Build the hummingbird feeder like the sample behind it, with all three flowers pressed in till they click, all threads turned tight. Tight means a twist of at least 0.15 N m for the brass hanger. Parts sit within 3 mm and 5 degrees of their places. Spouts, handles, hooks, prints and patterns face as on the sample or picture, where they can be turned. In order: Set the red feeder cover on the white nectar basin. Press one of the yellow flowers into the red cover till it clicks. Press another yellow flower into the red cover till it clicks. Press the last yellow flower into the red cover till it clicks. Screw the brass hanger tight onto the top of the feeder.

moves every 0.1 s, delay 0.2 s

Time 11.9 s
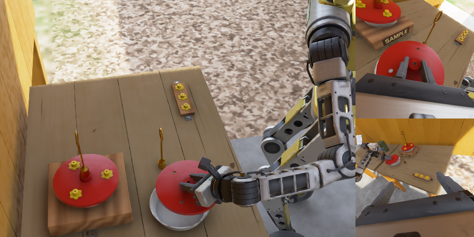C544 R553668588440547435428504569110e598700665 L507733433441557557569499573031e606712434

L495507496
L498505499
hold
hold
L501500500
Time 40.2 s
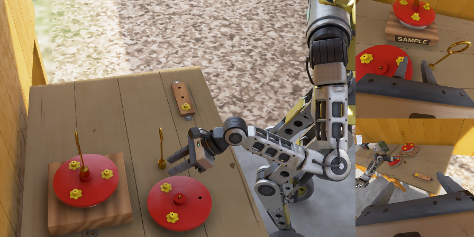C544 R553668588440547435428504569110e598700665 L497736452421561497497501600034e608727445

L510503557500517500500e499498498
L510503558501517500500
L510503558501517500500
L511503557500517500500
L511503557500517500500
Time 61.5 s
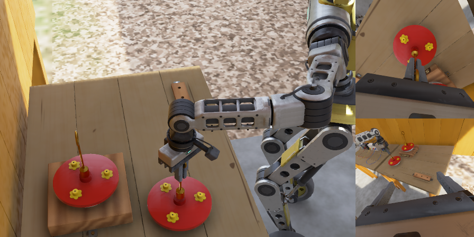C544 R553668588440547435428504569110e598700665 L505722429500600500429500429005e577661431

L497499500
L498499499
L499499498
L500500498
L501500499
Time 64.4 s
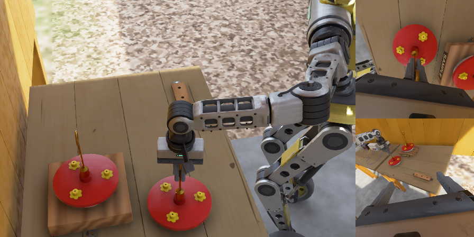C544 R554668588440546435428504569110e598701665 L504723429500600500402500522005e575661432

L500519499500554500500
L500519499500554500500
L500519499500553500500
L500519499500553500500
L500519499500554500500
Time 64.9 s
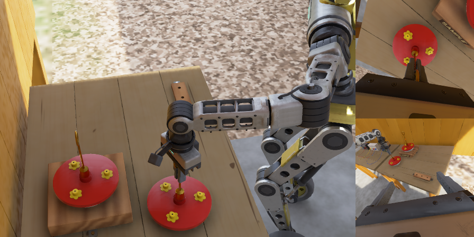C544 R554668588440546435428504569110e598701665 L505723429500600500454500589005e575662432

L500519499500554500500
L500519499500553500500
L500518499500553500500e503510497
L500519499501553500500
L500519499501554500500
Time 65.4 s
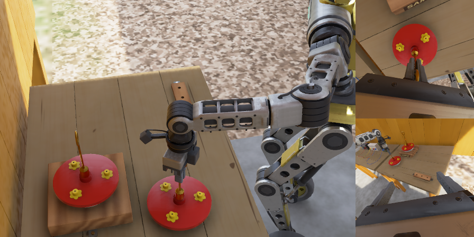C544 R554668588440546435428504569110e598701665 L504723429500600500546500589005e575662432

L501518499500554500500
L501518499500553500500
L501518499501553500500
L501518499501554500500
L501518499500554500500
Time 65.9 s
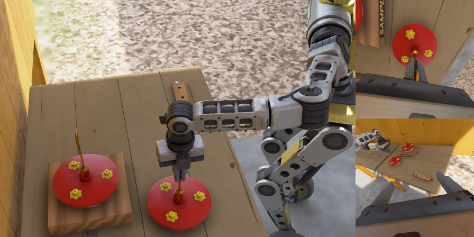C544 R554668588440546435428504569110e598700665 L504723429500600500599500513005e576663431

L501518499500553500500e503510497
L501518499500553500500e502510497
L501518499500552500500e504509497
L501518499500546500500
L501518498500537500500
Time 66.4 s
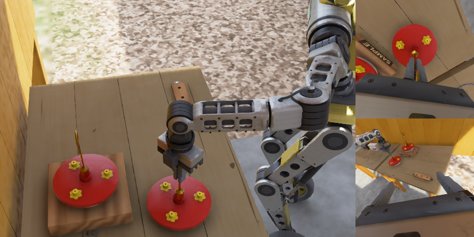C544 R554668588440546435428504569110e598701665 L504723429500600500567500426005e576664431

L501518498500522500500
hold
hold
hold
L502508498500497500540
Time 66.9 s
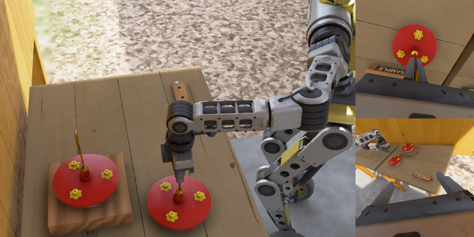C544 R554668588440546435428504569110e598700665 L504723429500600500519500402005e576664431

L502500498500491500540
L501498499500478500522
L500498500500466501500
L500499500500456501500
L500500500500450500500
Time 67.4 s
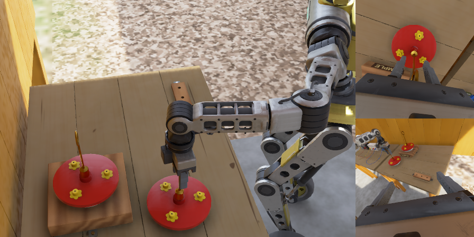C544 R553668588440547435428504569110e598700665 L504723429501600500534500406047e576664431

L500501500500447500500e499500500
L500500500500446500500
L500501500500446500500
L500500500500447500500
L500500500500447500500e499501500
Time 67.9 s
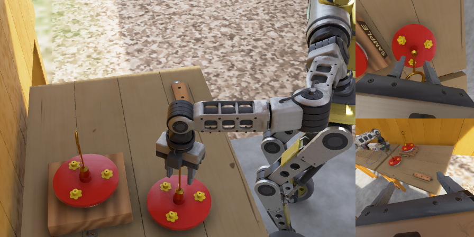C544 R553668588440547435428504569110e598700665 L505723429500600500595500468047e576664431

L500500500500446500500
L500501499500446500500
L500501500500447500500
L500501500500447500500
L500500500500447501500
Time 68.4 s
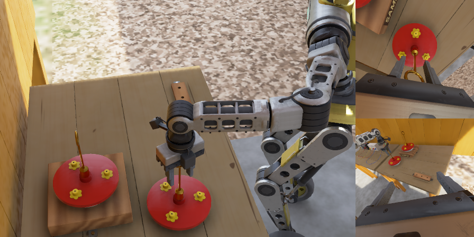C544 R553668588440547435428504569110e598700665 L504723429500600500579500561047e576663431

L500500500500447500500e502503499
L500500500500447500500
L500501500500446500500
L500500500500446500500
L500500500500447500500
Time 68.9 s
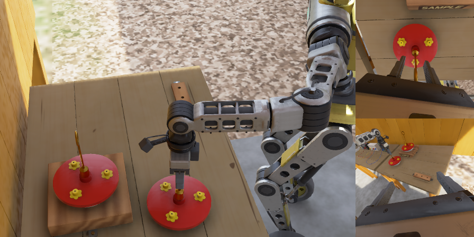C544 R553668588440547435428504569110e598700665 L505723429500600500495500600047e577663431

L500500500500447500500
L500500500500447500500
L500500500500446500500e500500500
L500500500500446500500
L500501500500447499500
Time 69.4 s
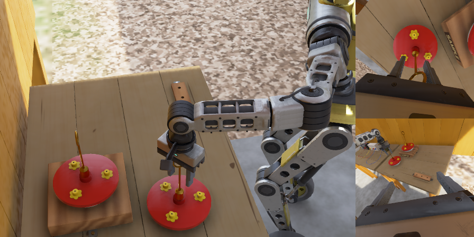C544 R553668588440547435428504569110e598700665 L505723429500600500414500552047e577662431

L500500500500447500500
L500500500500446500500e500500500
L500500500500446500500
L500501500500448500500
L500500500500452500500
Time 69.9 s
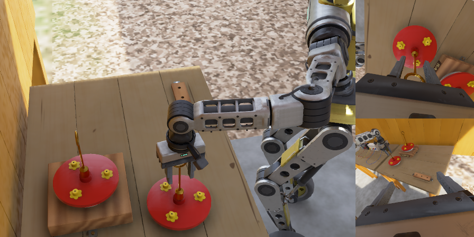C544 R553668588440547435428504569110e598700665 L504723429500600500409500458047e576661431

L500501500500458500500
L500508500500468500500
L500515500500480500460
L501515500500496500460
L501516499500511499460e501508498
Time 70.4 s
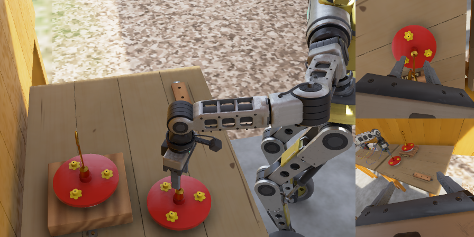C544 R553668588440547435428504569110e598700665 L504723429500600500468499405047e576660432

L502516499500526498484e498507499
L502516498500537498500e499507499
L502516498499546498500
L502516498499552498500
L502516497499555498500
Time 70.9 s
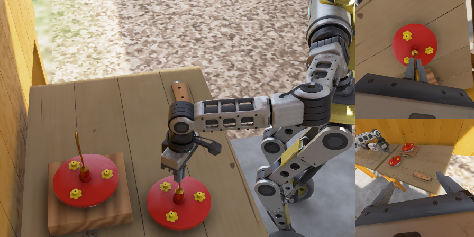C544 R554668588440546435428504569110e598701665 L504723430498600501438499421005e576662431

L502516497498556498500
L502516497498556499500
L502516497498556499500
L501516497498556500500e501508498
L501516497498556500500e503510497
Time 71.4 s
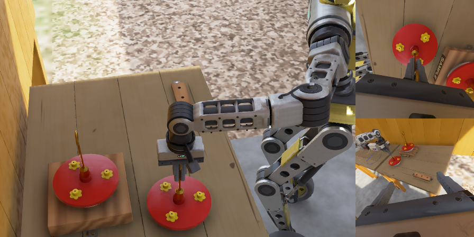C544 R554668588440546435428504569110e598701665 L504723430499600502400499498005e576661432

L501516497498556501500
L501516497498555501500
L500515497499555501500
L500515497499556501500
L500515498499556502500
